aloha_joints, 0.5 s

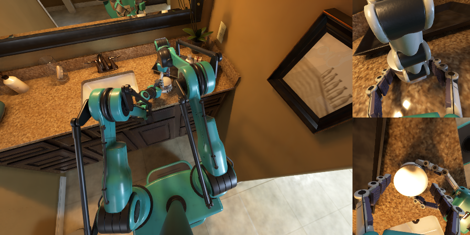R joints -2 49 114 0 90 -51, 699 -154 961, 0 0 -100, -80 60 0, 97. L joints -17 54 153 45 41 127, 693 -147 914, 59 -66 -46, -75 -67 0, 81. Torso joints 173. Camera 38 -21 1662, 45 -15 -88, -31 -95 0
[-0.298, 0.945, 2.678, 0.784, 0.707, 2.220, 0.70, -0.037, 0.855, 1.990, 0.000, 1.566, -0.889, 0.84, 0.173]

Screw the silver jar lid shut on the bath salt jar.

[-0.298, 0.947, 2.677, 0.782, 0.708, 2.222, 0.57, -0.036, 0.864, 1.995, -0.001, 1.567, -0.873, 0.60, 0.173]
